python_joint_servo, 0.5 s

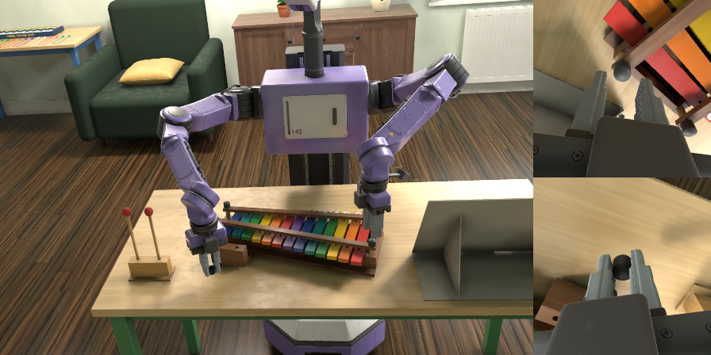R joints 101 37 66 69 -49 -91 25, 620 -268 69, 1 0 -100, 51 -86 1, 19. L joints 126 26 46 90 -32 -80 -2, 545 150 137, 0 0 -100, -93 -36 0, 32. Torso joints 659. Base. Camera 1673 51 913, -87 -13 -48, -10 99 -8
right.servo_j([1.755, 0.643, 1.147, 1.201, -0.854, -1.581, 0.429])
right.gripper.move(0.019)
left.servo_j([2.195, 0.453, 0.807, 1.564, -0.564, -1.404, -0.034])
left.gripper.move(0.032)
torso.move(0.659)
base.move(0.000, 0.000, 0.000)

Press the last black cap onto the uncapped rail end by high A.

right.servo_j([2.092, 0.984, 1.088, 1.889, -0.777, -1.739, 0.818])
right.gripper.move(0.000)
left.servo_j([2.290, 0.449, 0.838, 1.519, -0.429, -1.560, -0.013])
